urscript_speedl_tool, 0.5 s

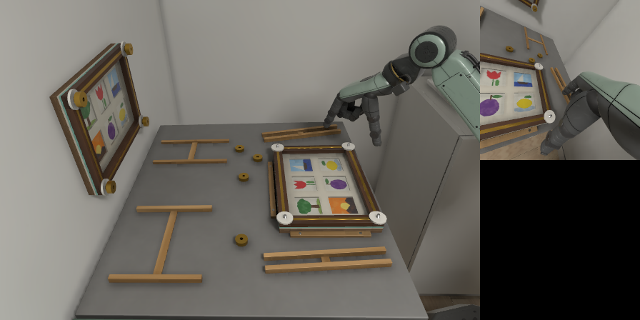R 263 448 739, -1 100 1, -75 -2 67, 82, tips 20 -13 148, 20 125 148, 8 53 90, -13 49 79. Base. Camera 1306, -2 58 81, 100 4 0

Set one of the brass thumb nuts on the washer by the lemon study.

speedl(in_tool([0.022, 0.034, -0.011, 0.00, 0.00, 0.00]), a=5)
rq_move(117)
set_thumb([-0.001, 0.024, 0.001])
set_index([0.000, -0.035, 0.003])
set_middle([0.000, 0.000, 0.000])
set_ring([0.000, 0.000, 0.000])
set_base([0.000, 0.000, 0.000])
